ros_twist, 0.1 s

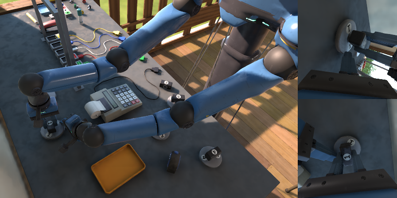R 729 -246 920, 1 0 -100, 96 -29 1, 28. L 680 -233 896, 16 -85 -51, 8 -50 86, 0. Base. Camera 782 314 1678, -46 -43 -78, -76 64 9

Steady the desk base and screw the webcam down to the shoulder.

right_twist: {linear: {x: 0.004, y: 0.001, z: 0.000}, angular: {x: 0.00, y: 0.00, z: 0.00}}
right_gripper: {position: 0.043}
left_twist: {linear: {x: 0.000, y: 0.000, z: 0.000}, angular: {x: 0.00, y: 0.00, z: 0.00}}
left_gripper: {position: 0.001}
cmd_vel: {linear: {x: 0.000, y: 0.000}, angular: {z: 0.00}}
